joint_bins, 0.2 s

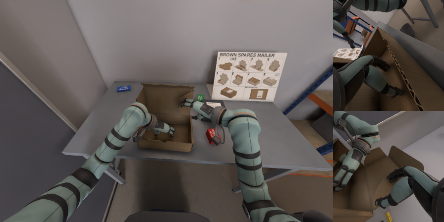R joints 31 14 -2 126 69 -81 -2, 515 -80 144, 53 37 -76, 41 67 62, 59, tips 13 3 104, 18 76 105, 3 74 105. L joints 43 19 -23 107 86 -107 -4, 476 27 15, 18 0 -98, -6 100 -2, 61, tips 12 -2 104, 18 -76 105, 3 -76 105. Torso joints 190. Base. Head 2 35. Camera 178 2 490, 70 2 -72, 3 -100 -1

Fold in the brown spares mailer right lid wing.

128 146 127 127 144 137 131 192 128 128 128 128 128 128 128 128 128 128 128 128 128 128 128 128 147 129 127 128 128 128 127 128 128 128 128 128 128 128 128 128
